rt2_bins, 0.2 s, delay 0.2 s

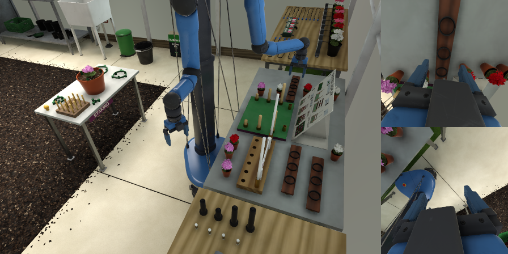R 266 -450 221, 0 0 -100, 0 -100 0, 94. L 197 583 128, 0 0 -100, 90 43 0, 76. Base. Camera 1085 -888 1097, -63 40 -66, 59 80 -8

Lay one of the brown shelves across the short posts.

0 128 128 128 128 128 128 0 128 127 119 129 127 131 50 128 128 128
